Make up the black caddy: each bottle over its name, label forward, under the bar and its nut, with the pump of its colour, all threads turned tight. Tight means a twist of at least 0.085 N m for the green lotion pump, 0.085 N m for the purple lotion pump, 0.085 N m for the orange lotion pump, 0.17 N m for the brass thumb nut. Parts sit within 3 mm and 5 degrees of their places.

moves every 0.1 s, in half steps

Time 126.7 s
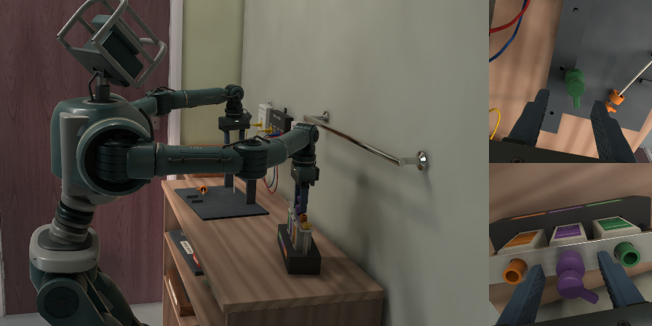C514 R547637658500600499480501598056e508586595 L496627801506600503409507459045e429579760

R500506500500448500500
R500508500500476500500
R500506500
R500502500500498500500
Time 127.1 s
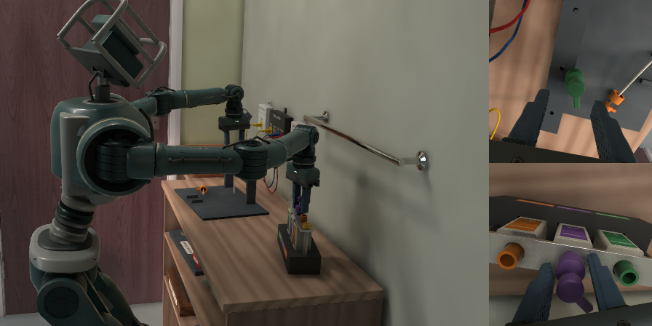C514 R547638658500600500456500590036e508586595 L496627801506600503409507459045e429579760

hold
R500500500500500500487
hold
hold
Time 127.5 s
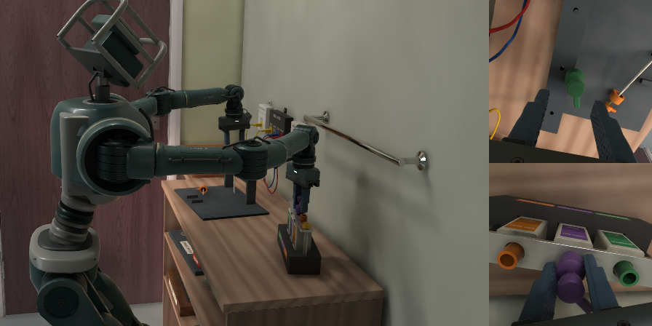C514 R547638658500600499455500589028e508586595 L496627801506600503409507459045e429579760

hold
hold
R500500500500500500495
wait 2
R500502500500544500500
R500502500500586500500
R500502500500600500500
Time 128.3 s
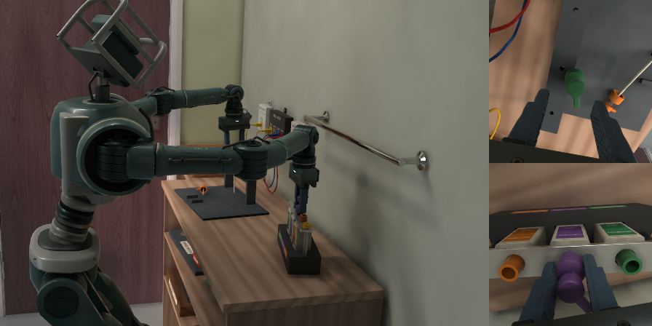C514 R547638658500600499486501599028e508586595 L496627801506600503409507459045e429579760

R500502500501602501500
R500502500501604501500e500510500
R500502500500602500500
R500502500500602500500
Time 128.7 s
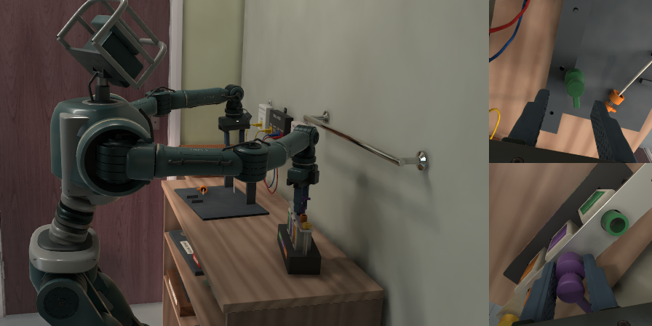C514 R547638658500600499559501581028e508587595 L496627801506600503409507459045e429579760

R500502500501604499500
R500502500501604499500
R500502500500602500500
R500502500500602500500
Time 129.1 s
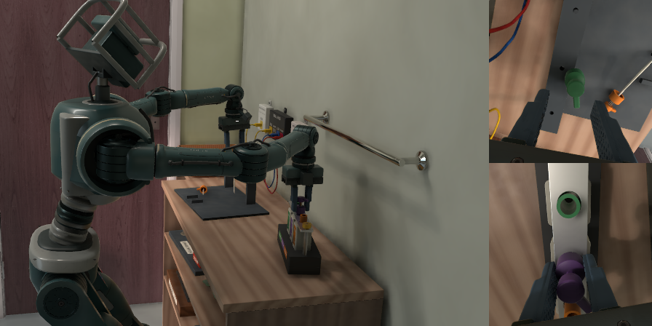C514 R547639658500600499599500516028e508588595 L496627801506600503409507459045e429579760

R500502500501604499500
R500502500503602500500
R500504500501602501500
R500504500500604500500
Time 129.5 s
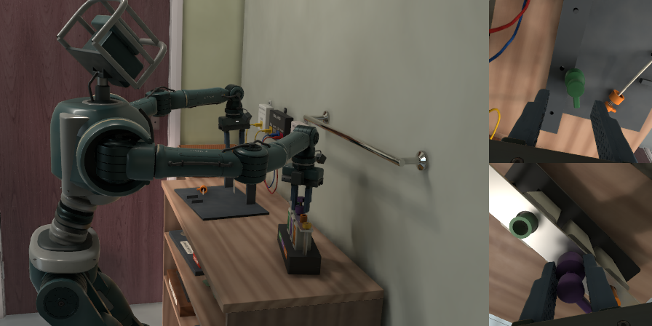C514 R547639658500600499582500443028e508588595 L496627801506600503409507459045e429579760

R500504500500598500500
R500504500500572500500
R500504500500544500500
R500504500500530500500
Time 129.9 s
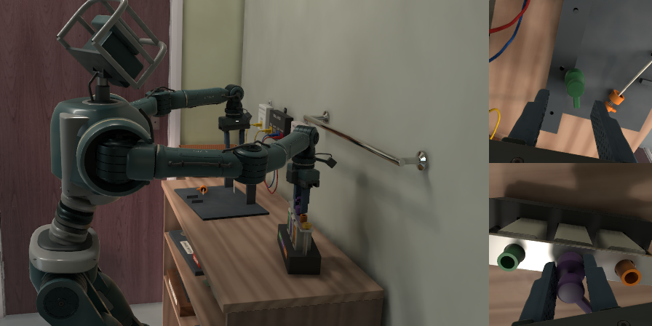C514 R547639658500600499540499408028e507589595 L496627801506600503409507459045e429579760

R500504500500528500500
R500504500500528500500
R500504500500526500500
R500504500500526500500
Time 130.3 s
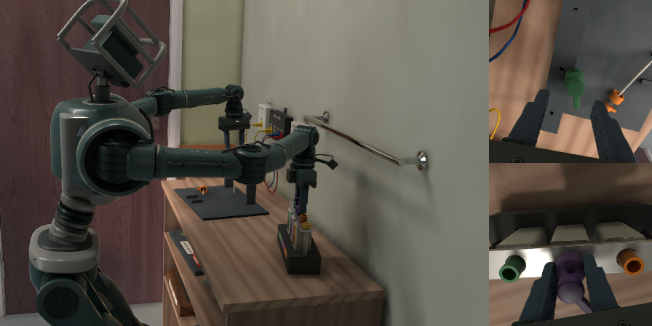C514 R547639658500600499520499402028e507589595 L496627801506600503409507459045e429579760

R500504500500528500500
R499504501500528500500
R499504501500526500500
R499504501500520500500
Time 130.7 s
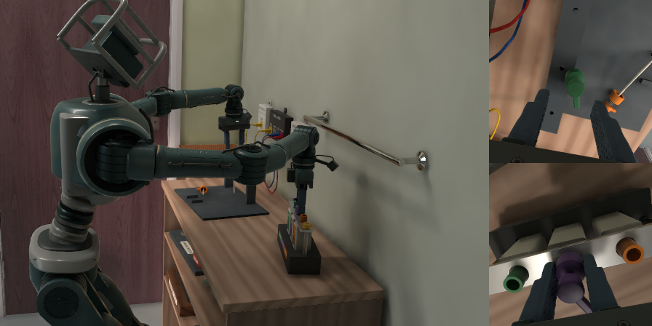C514 R547639658500600499499499400028e507589595 L496627801506600503409507459045e429579760

R500504500500512500500
R500504500500510500500
R500500500500500500500
hold
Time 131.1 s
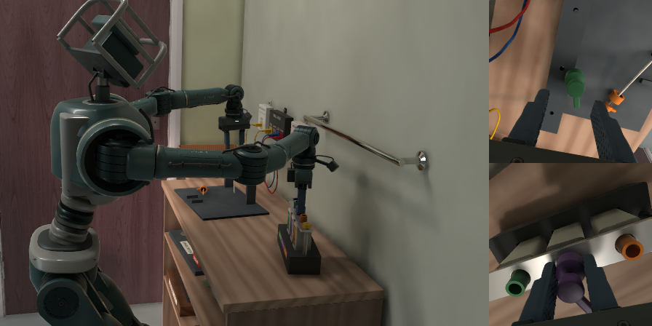C514 R547639658500600499494499400028e507589595 L496627801506600503409507459045e429579760

hold
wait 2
R500500500500500500512
hold
hold
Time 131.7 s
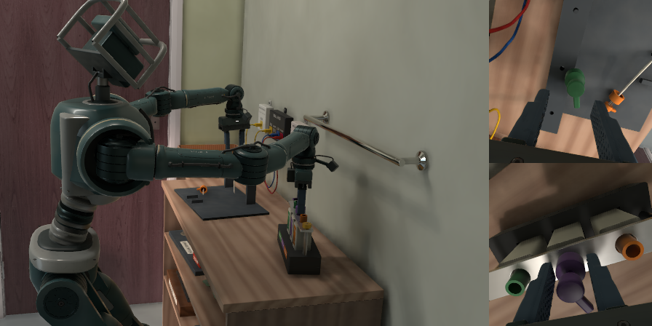C514 R547639658500600499495499400040e507589595 L496627801506600503409507459045e429579760

hold
hold
hold
R500476500 L499520499500500500496
R500452500 L500540497
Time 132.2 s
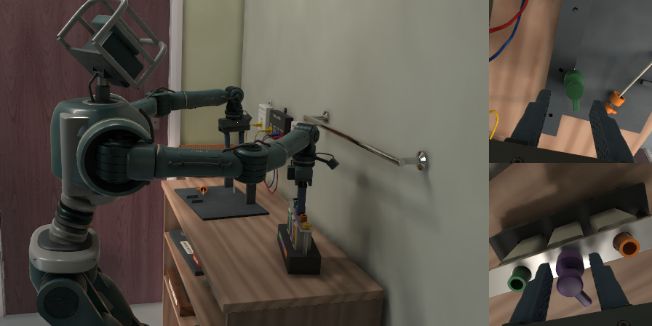C514 R547635658500600499495499400040e507588595 L496630800506600503409507459041e428580760

R499436499 L500552497
R497434494501500499500 L500554497
R495448485503500494500 L500548497499500499500
R492466473505500489500 L500538497
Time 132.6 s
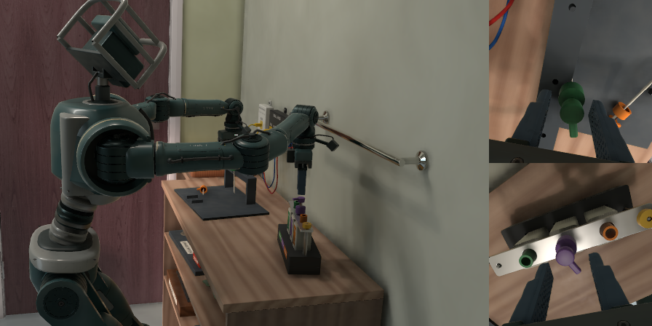C514 R546623656503600501495501400040e508582593 L496640800506600502409507459041e428584761

R487478455509500481500 L500528497
R480482440512500476500 L500522497
R475484430513500474500
R474482426515500473500 L500504500
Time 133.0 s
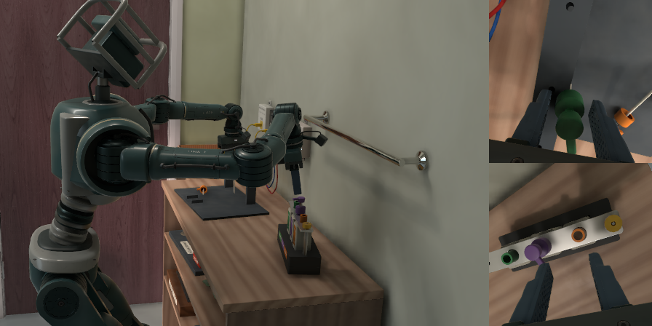C514 R542619643522597510496511401040e509583571 L496644800507600502409507459041e427586761

R475484433513498474500
R479488444511498477500
R483490457508500483500
R489492468505500489500
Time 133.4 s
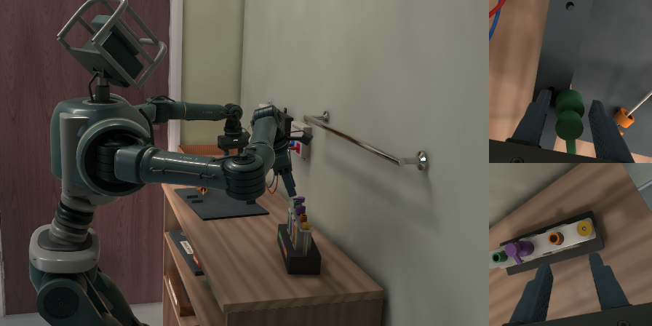C514 R538616631537591518499520402040e505584551 L496644800507600502409507459041e427586761

R494496483503500494500
R498500496501500499500
hold
hold
L500500500500500500482
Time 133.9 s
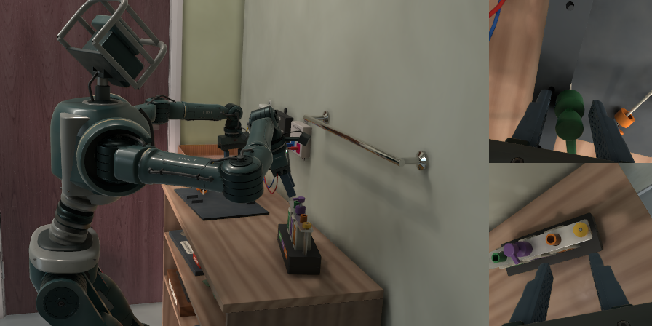C514 R537616630539590519499521402040e503585548 L496644800507600502409507459041e427586761

hold
L500500500
hold
hold
hold
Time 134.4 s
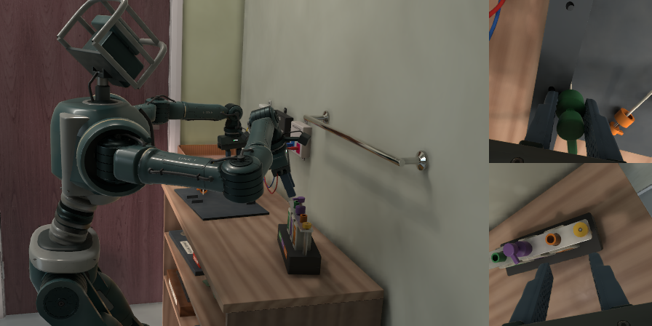C514 R537616630539590519499521402040e503585548 L496644800507600502409507459027e427586761

R500500500483462492500 L499474499500500500495
R500500500468424484500 L496444499
R500498500463414481500 L496418499
R500500500461412480500 L494402497
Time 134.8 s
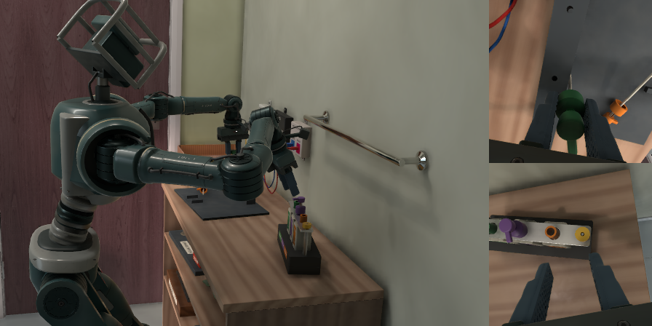C514 R537616629539590519543500410040e503583548 L495634799507600502409507459027e426582761

R499500501463412481500 L494396497501496501500
R500500500463412481500 L496396499500488500500
R500500500460410481500 L499406499500478500500
R500500500460412481500 L500420500500468500500
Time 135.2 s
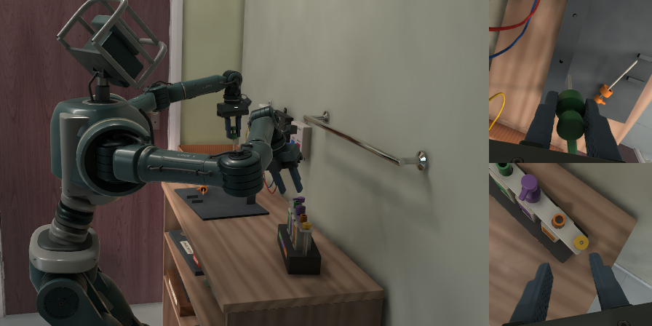C514 R537616630538590518587471460040e503581547 L494611799507600503413507451027e428574760

R500500500461410480500 L501430499500462500500
R500500500463412481500e497486494 L503436497500462500500
R500500500463412481500 L508446486499462499500
R500500500463412481500 L513464471499462499500
